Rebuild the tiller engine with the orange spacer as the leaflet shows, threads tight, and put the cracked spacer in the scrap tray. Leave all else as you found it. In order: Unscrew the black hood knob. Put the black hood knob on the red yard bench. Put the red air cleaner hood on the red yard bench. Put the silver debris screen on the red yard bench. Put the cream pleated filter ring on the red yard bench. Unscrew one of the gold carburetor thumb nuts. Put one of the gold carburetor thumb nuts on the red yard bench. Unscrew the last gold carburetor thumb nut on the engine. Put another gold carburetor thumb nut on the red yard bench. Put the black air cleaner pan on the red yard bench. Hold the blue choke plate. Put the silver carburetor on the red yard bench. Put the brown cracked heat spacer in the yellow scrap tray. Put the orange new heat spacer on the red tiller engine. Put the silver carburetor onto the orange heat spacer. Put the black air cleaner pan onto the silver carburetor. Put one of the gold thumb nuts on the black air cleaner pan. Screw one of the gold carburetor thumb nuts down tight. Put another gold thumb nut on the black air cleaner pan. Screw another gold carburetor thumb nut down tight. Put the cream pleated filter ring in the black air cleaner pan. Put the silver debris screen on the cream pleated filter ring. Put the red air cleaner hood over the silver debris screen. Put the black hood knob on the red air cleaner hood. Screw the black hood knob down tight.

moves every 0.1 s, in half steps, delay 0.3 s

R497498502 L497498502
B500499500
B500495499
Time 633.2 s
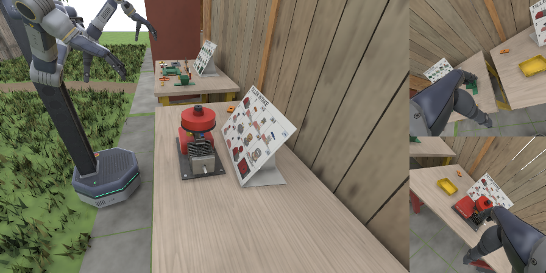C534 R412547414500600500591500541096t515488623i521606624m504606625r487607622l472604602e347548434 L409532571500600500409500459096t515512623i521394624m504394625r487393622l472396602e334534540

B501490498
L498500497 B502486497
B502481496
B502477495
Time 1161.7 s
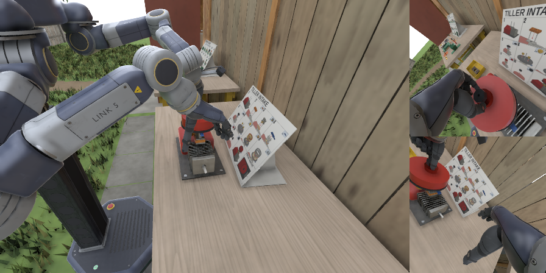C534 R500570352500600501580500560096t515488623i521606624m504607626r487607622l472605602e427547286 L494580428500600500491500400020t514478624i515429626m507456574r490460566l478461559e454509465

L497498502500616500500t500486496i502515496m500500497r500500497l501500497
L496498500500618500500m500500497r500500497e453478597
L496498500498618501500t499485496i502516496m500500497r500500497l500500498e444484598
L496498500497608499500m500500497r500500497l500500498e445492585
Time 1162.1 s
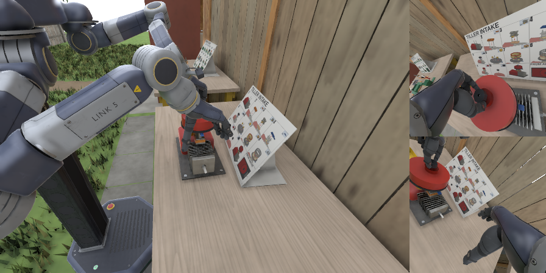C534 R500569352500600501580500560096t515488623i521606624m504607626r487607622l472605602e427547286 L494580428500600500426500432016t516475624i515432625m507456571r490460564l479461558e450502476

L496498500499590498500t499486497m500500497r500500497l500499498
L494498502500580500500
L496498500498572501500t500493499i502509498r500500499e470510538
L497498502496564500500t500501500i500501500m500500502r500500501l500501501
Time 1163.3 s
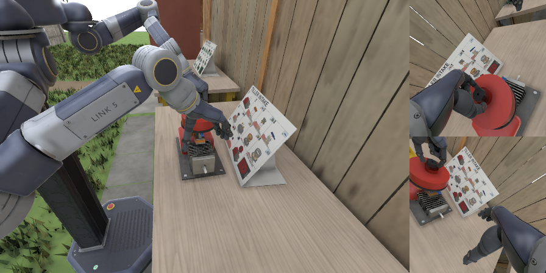C534 R500569352500600501580500560096t515488623i521606624m504607626r487607622l472605602e427547286 L494580428499600500402499522023t516478624i514426626m507456568r490460560l478461555e436500502

L500498500502384499500i500499500m500500504r500499504l501501502e553520402
L497500499500382500500m499500505l501501502e544524403
L496500500500382500500t499496501i500503501m499500504r500500504l500500503
L496502500501382502500e527536416
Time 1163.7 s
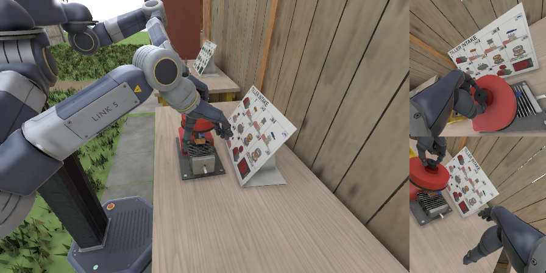C534 R500569352500600500580500560096t515488623i521606624m504607626r487607622l472605602e427547286 L494580428500600499415500447024t516480624i514426625m507456569r491460561l478461556e446500487

L494502502501410502500t499496500i500504500m500500501e515512431
L496500500501478502500t501498499
L499498503500544500500t501493499i501506499m500500499r499500499l501500499e491476520
L498498504498588501500t502488498i502511498m500500497r500500497l501500497
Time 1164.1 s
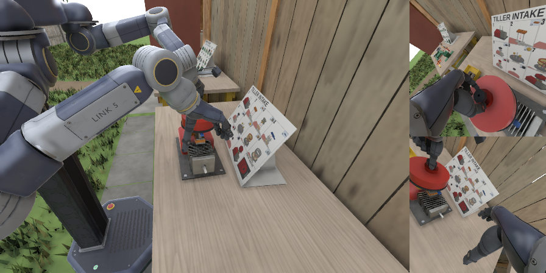C534 R500570352500600501580500560096t515488623i521606624m504607626r487607622l472605602e427547286 L494580428500600500485500401021t514478625i515428626m506456574r491460566l478461559e454507467

L497498502498610501500t500490498i501510498m500500497r500500497
L497498502500618500500t499489497i501509498m500500497r500500497l501500497
L497498502500620500500t498488497i501511498m500500497r500500497e457480596
L497498502500620500500t499486497i502513497m500500497r500500497l500499498e447482598
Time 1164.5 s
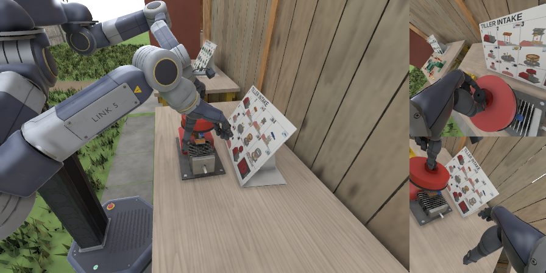C534 R500569352500600501580500560096t515488623i521606624m504607626r487607622l472605602e427547286 L494580428500600500449500414017t516475624i515431625m506456572r490460564l479461557e452502470

L496498500500612500500t498485496i502514496m500500497r500500497l500500498
L494498502497596499500m500500497r500500497l500500498e451500575
L497498502497584499500i502515496m500500497l500499498
L497498502498576501500m500500497r500499498
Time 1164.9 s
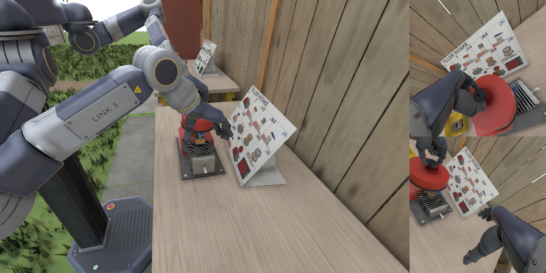C534 R500570352500600501580500560096t515488623i521606624m504607626r487607622l472605602e427548286 L494580428499600501401500485016t516474624i515431625m506456568r491460560l479460554e443498490

L497498502498568501500
L497496502497554499500i502516496m500499498r499499499l500499499e486524526
L498496501498530497500
L498496501499510498500
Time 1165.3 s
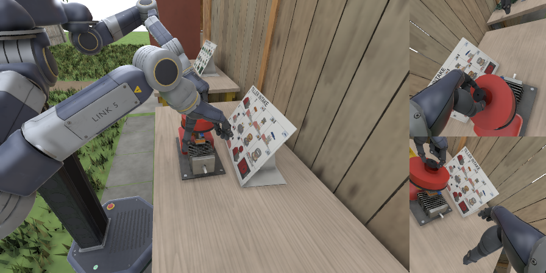C534 R500570352500600501580500560096t515488623i521606624m504607626r487607622l472605602e427547286 L494580428499600501411499545015t515473624i515430625m506456564r491460558l479460552e435498502

Lt499488497r500499499l500499499
Lt498492498i502512497
Lt499494499i501508499
L497498502500496500500t500498500i500502500r500500501l500501501
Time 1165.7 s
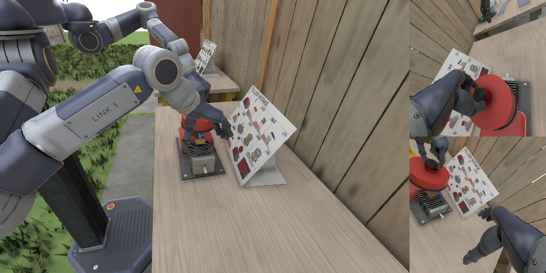C534 R500569352500600501580500560096t515488623i521606624m504607626r487607622l472605602e427547286 L494580428500600500421500562016t515473624i515430625m506455563r490459557l478459551e433501506

L497498502500486500500t500501500i500499500r500501501
L496500500500466500500t500502500i500498500e509504492
L496500500500448500500t500503500i500497500e514528496
L497500502500436500500t501503500i500497500e524548489
